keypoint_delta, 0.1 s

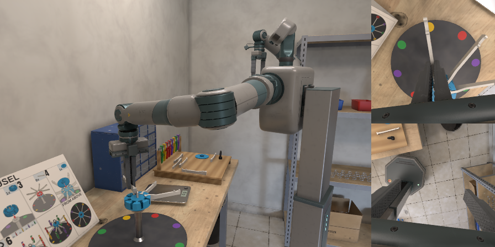R 467 23 1646, 0 100 0, 63 0 78, 128. L -198 390 842, 0 100 0, 87 0 50, 5. Base. Camera 571, 0 19 98, 100 0 0

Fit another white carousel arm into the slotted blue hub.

R500500500 L500507500495500497504500502 B500500500
